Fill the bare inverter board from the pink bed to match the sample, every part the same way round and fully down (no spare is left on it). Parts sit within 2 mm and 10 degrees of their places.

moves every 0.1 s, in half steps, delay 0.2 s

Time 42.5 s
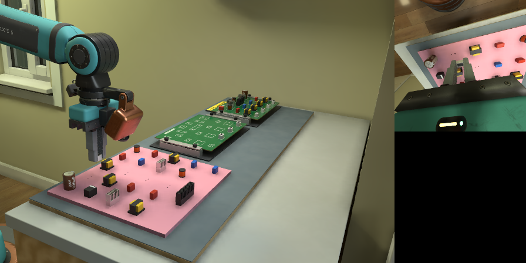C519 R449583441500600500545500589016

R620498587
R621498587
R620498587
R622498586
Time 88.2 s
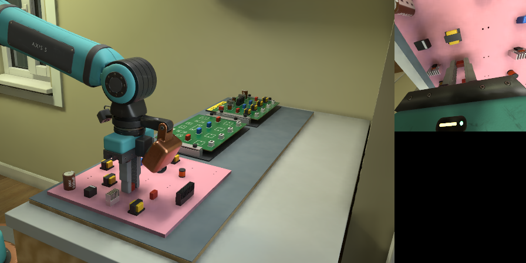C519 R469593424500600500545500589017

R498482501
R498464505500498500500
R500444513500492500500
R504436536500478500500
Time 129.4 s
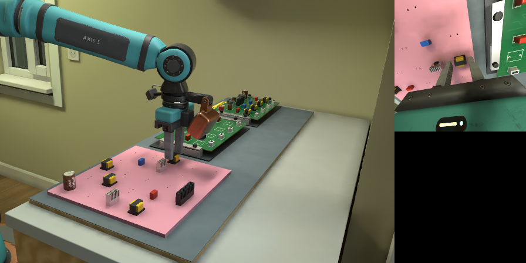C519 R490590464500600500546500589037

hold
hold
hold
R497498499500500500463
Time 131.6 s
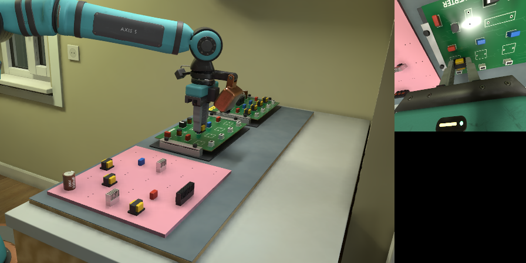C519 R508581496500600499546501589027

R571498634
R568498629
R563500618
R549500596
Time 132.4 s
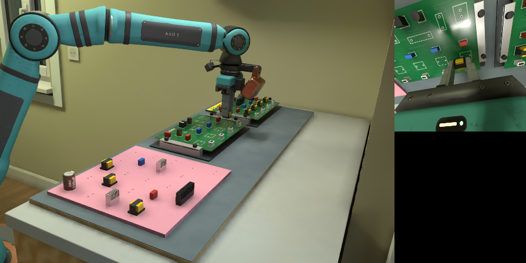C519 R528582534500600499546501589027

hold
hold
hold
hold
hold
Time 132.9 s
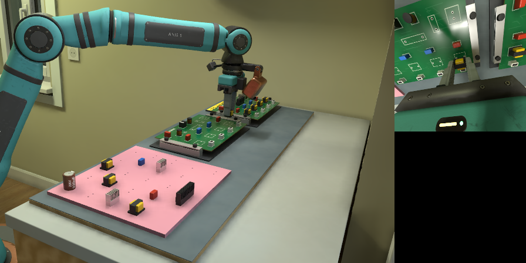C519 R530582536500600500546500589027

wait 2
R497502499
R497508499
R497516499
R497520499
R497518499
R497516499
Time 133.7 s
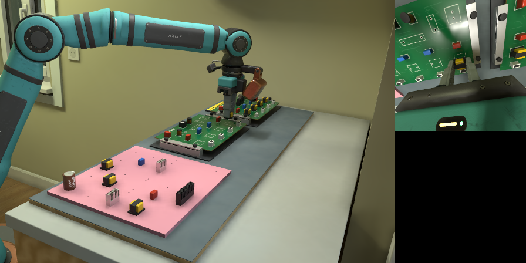C519 R530584536500600500546500589027

R497512499
R497508499
R497508499
R497508499
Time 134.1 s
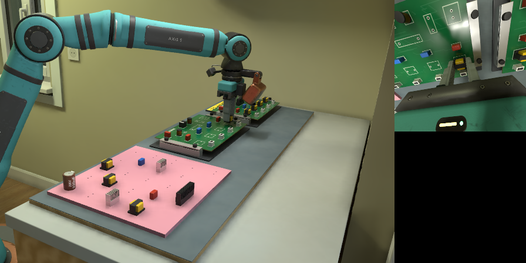C519 R530587536500600500546500589027

hold
hold
hold
R499498498500500500511
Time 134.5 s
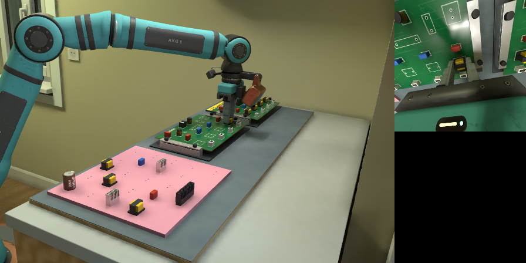C519 R530588536500600500546500589027

hold
hold
hold
hold
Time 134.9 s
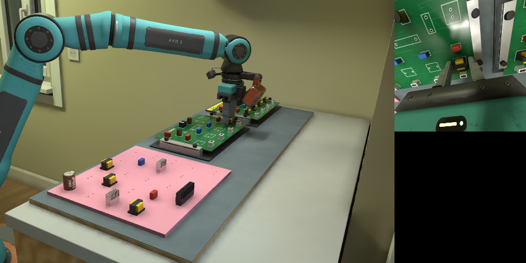C519 R530589536500600500546500589038

R497490499
R497480499
R495468498
R493458495
R482464482
R467476465
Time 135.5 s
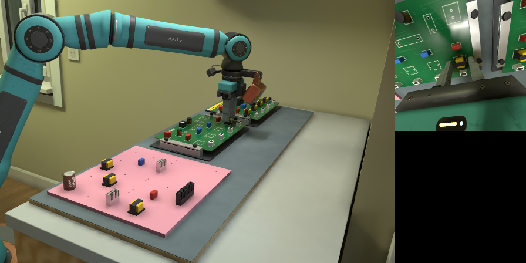C519 R530586536500600500546500589038

R445488441
R425494419
R411494404
R402496397
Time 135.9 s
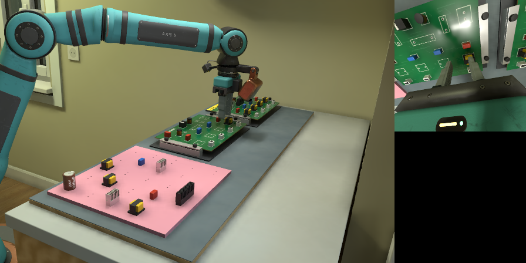C519 R525583531500600500546500589038

R399496395
R400498392
R400498392
R400498392
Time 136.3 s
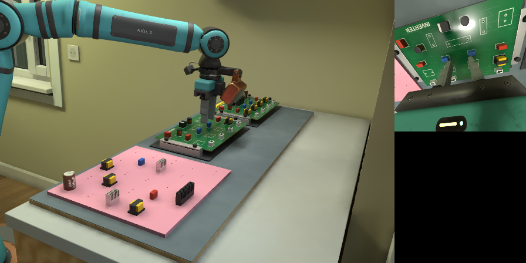C519 R510582515500600500546500589038

R398498393
R399496395
R401496394
R401496394
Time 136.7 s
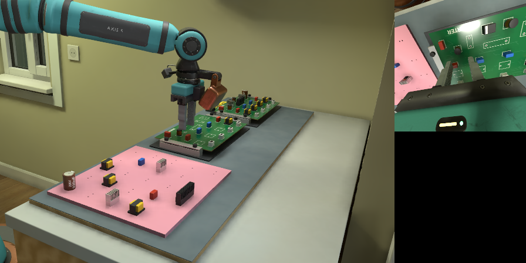C519 R494583498500600500546500589038

R400496392
R398498393
R398498393
R401498394
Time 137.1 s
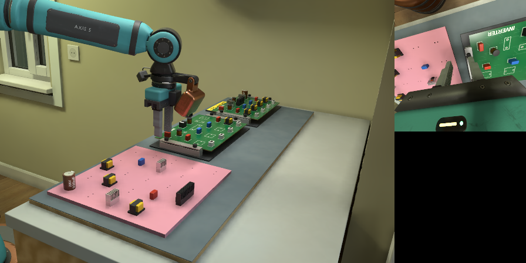C519 R479582481500600500546500589038

R401498394
R402500395
R408508403
R421516417
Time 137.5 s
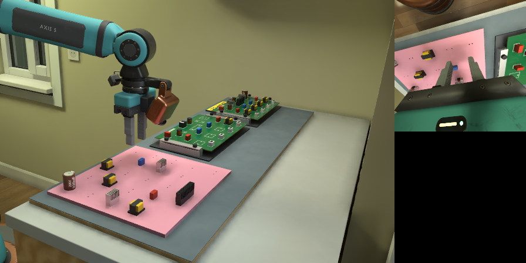C519 R464583464500600501546499589038

R442518440
R464514460
hold
hold
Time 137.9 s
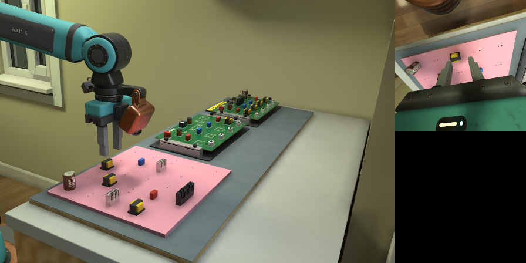C519 R452585452500600501546499589038

hold
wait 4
R499498503
hold
hold
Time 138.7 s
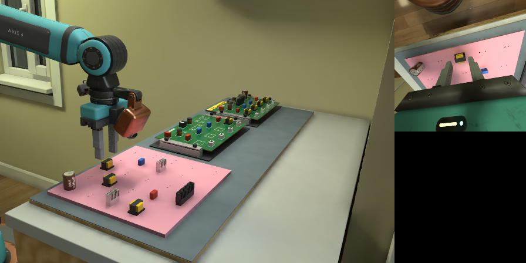C519 R451586450500600500546500589038

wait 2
R497506499
R496516500
R496526500
R496530502
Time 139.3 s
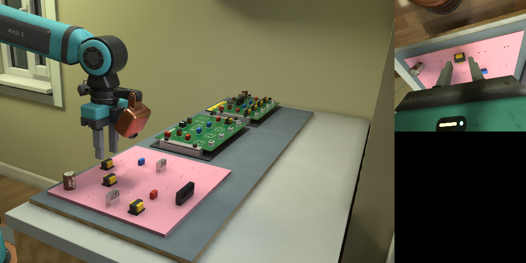C519 R451586450500600500546500589038

R498528501
R498524501
hold
R498508501
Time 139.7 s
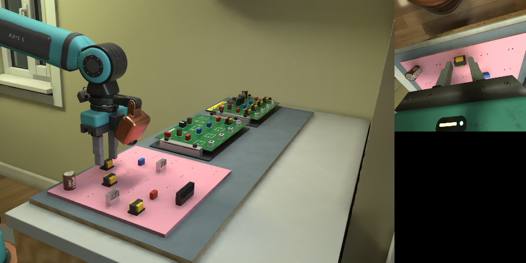C519 R450590450500600500546500589038

hold
hold
hold
R498498501500498500462
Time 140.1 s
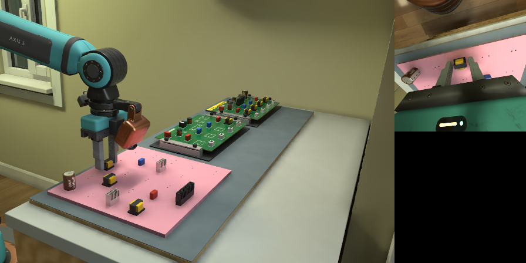C519 R450593450500600500546500589038

hold
hold
hold
R499496498
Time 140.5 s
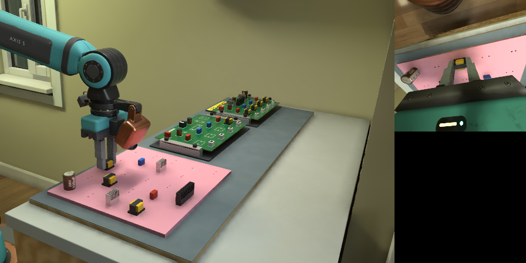C519 R450593451500600500545500589027

R499488498
R500476500
R503456505
R513440512
R533442526
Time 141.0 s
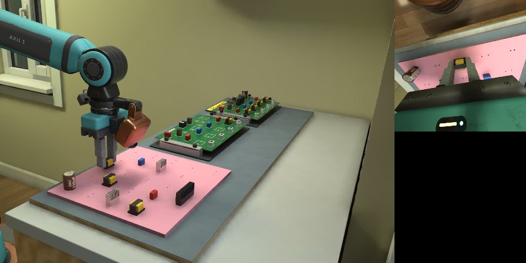C519 R450591450500600500545500589027

R559456542
R587474562
R605488575
R615494583
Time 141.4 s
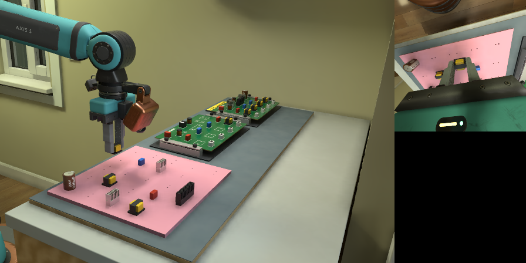C519 R456583454500600500545500589027

R620496588
R623496589
R623498588
R622498587
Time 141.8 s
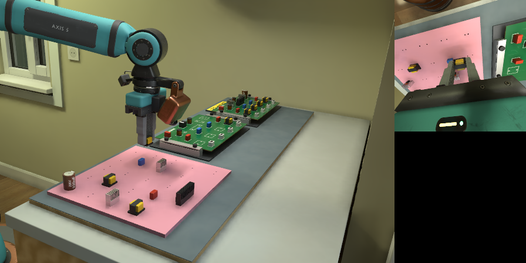C519 R474582467499600499545501589027

R619498586
R610500581
R597500572
R571500552
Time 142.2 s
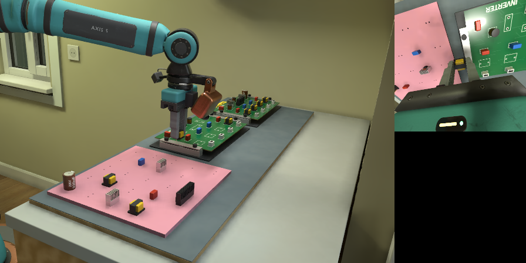C519 R494582481499600499545501589027

R546500533
hold
hold
hold
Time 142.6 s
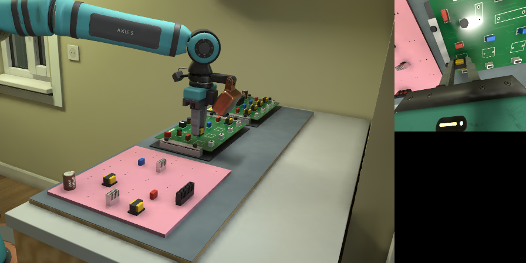C519 R506583489499600500545501589027

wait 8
R496496497
hold
hold
R497502499
R497508499
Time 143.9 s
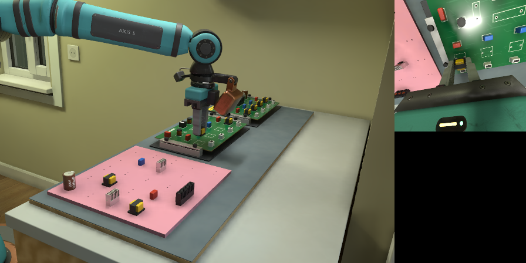C519 R506582489500600500545500589027

R497514499
R497518499
R497518499
R497516499
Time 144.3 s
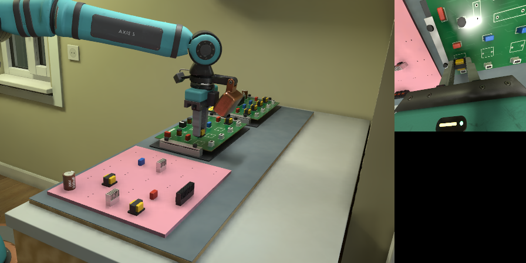C519 R506584489500600500545500589027

R497512499
R497510499
R497508499
R499508498
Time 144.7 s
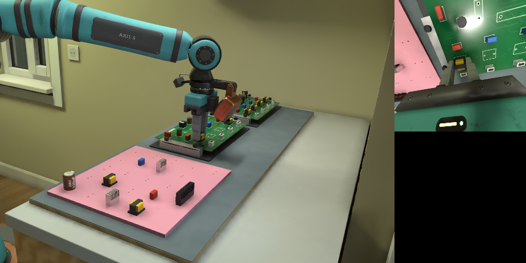C519 R506587489500600500545500589027

R499506498
hold
R497500499
hold
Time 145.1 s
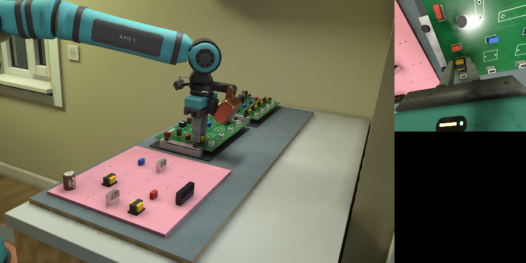C519 R506588489500600500545500589027

hold
R497498499500500500511
hold
hold
R497498499
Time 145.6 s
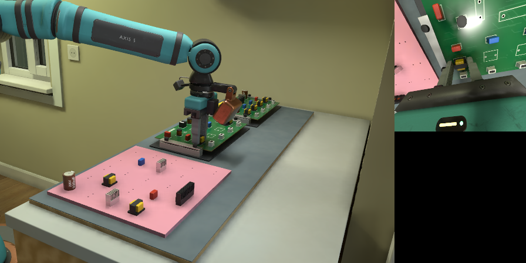C519 R506589489500600500545500589038

R497494499
R497486499
R496472497
R496460496
R486458485
R472470467
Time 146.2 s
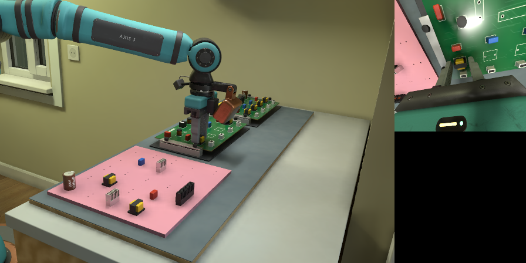C519 R506587489500600500545500589038

R451482442
R429492417
R414496400
R404496389
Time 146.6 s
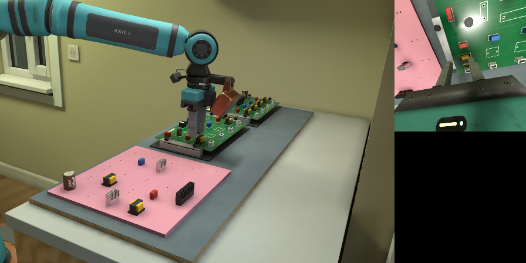C519 R503583485500600500545500589038

R402498386
R402498384
R401498382
R401498382
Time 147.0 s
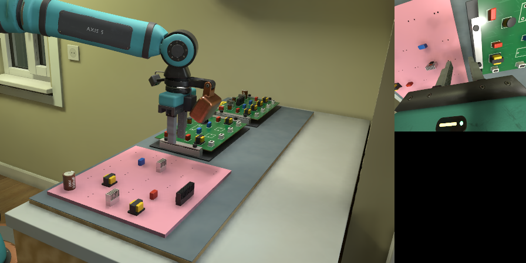C519 R489582469500600500545500589038

R401498382
R401498382
R404504389
R411512399
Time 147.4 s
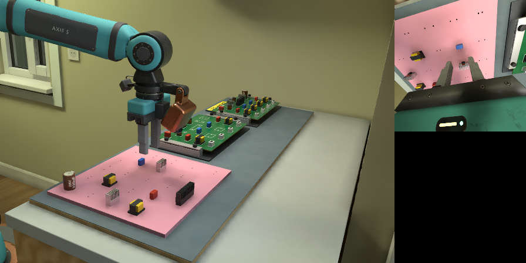C519 R474582451500600501545499589038

R430516419
R451516442498502501500
R472512467
R486506485
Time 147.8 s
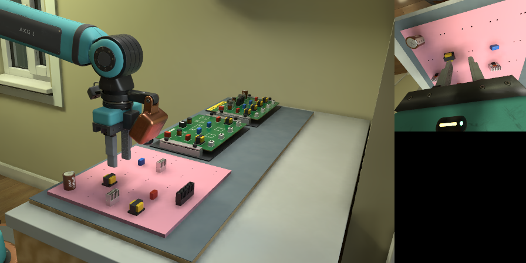C519 R460584435500600501545499589038

R493502495
hold
hold
hold
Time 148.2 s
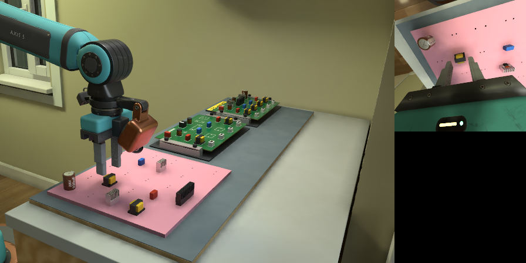C519 R457586430500600500546500589038

hold
hold
hold
R499498503
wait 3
R498506501
R498514501500498500500
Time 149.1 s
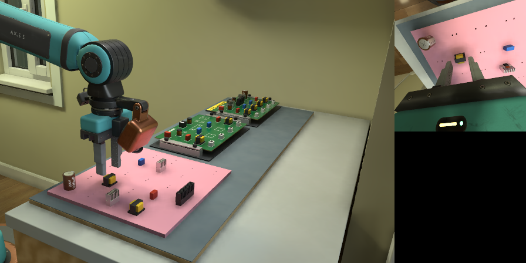C519 R457586430500600500546500589038

R498524501
R498530501
R498530501
R498526501
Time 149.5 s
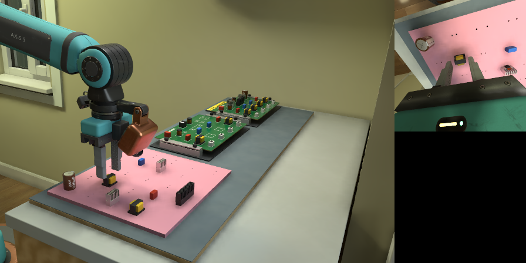C519 R457588430500600500545500589038

hold
hold
hold
hold
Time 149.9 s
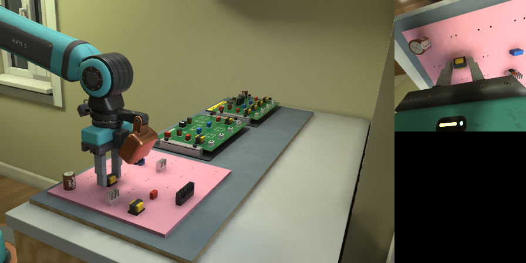C519 R457592430500600500545500589038

R498498501499500498462
hold
hold
hold
hold
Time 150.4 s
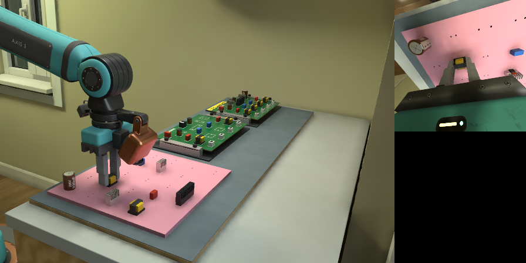C519 R457593430500600500545500589027

R498488501
R499476503
R501454506
R508436516
R525432537
R542440562
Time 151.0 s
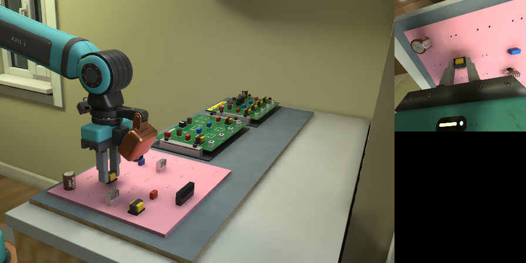C519 R457590431500600500545500589027

R561460586
R572478603
R579492613
R583496617
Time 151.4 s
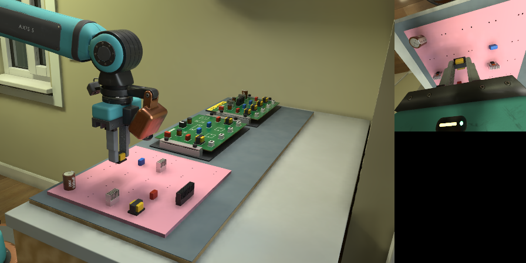C519 R462581438500600499545501589027

R584498619
R585498621
R583500622
R583498622
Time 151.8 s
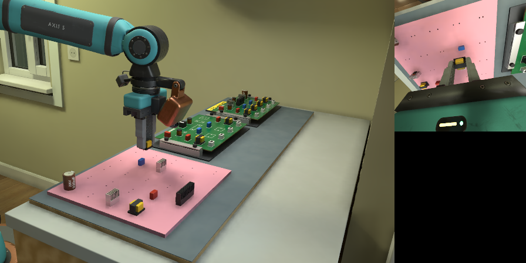C519 R475580456500600499545501589027

R582498620
R584498619
R584498619
R584500619
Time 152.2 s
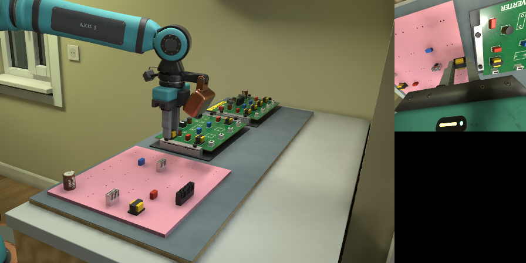C519 R488580475500600499545501589027

R584500619
R584498619
R584498619
R582500615
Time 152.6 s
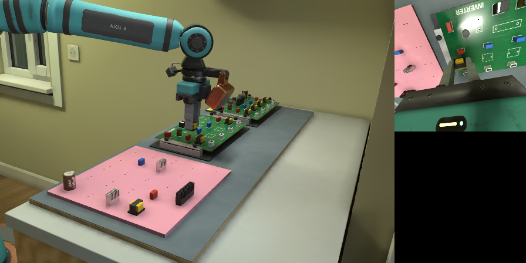C519 R504580496500600499545501589027

R575506605
R565510593
R547512566
R528510542
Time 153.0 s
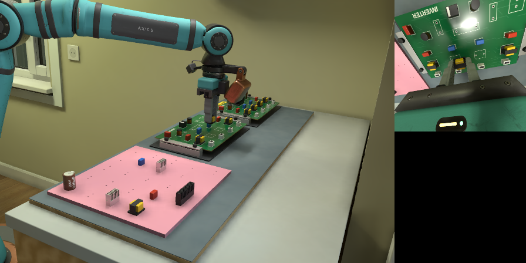C519 R515580512500600499545501589027

hold
R504500507
hold
hold
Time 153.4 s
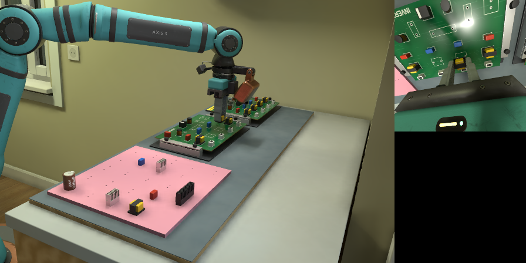C519 R522582520500600499545500589027

hold
R497498499
hold
hold
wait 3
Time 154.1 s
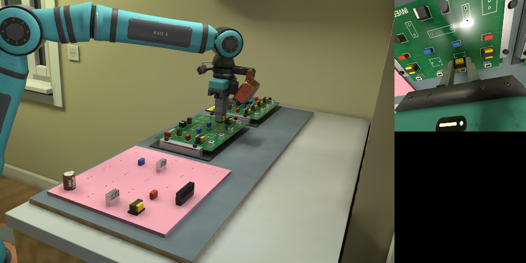C519 R522582521500600500545500589027

hold
R496496497
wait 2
R497502499
R497508499
R497514499
R497518499
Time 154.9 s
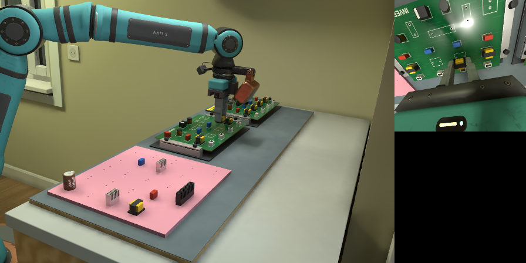C519 R522583520500600500545500589027

R497518499
R497516499
R497512499
R497508499
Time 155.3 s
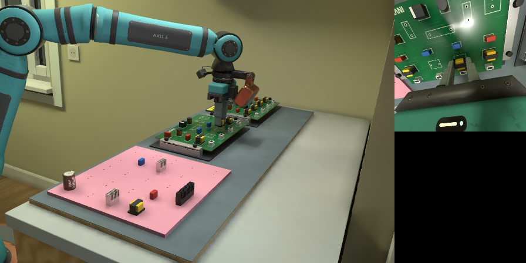C519 R522586521500600500545500589027

R497508499
R499508498
R499506498
hold
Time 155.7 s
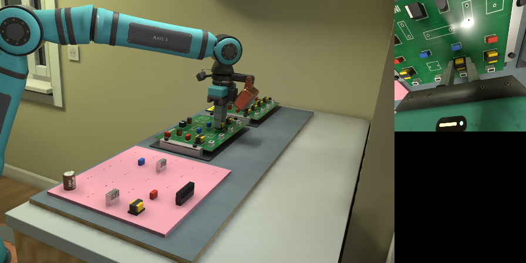C519 R522588521500600500545500589027

hold
hold
R497498499500500500511
hold
hold
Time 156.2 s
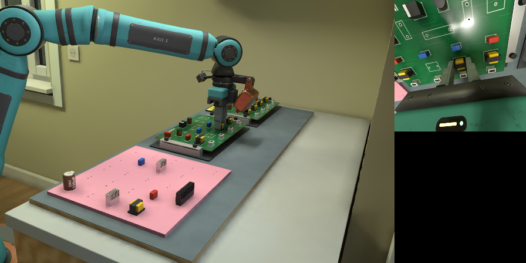C519 R522589521500600500545500589035

hold
R496492497
R496484497
R496472497
R496462496
